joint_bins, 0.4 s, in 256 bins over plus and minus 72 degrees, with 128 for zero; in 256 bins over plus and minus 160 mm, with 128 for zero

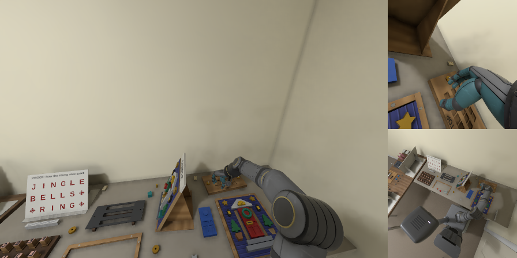R joints 54 28 42 96 14 38 -59, 540 -81 80, 0 -1 -100, 87 50 0, 37, tips 13 14 105, 20 64 105, 5 65 105. Torso joints 414. Base. Camera 33 145 643, 91 -15 -39, -17 -99 0

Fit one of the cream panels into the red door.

128 128 128 128 128 128 128 120 128 128 128 128 128 128 128 128 128 128 140 136 128
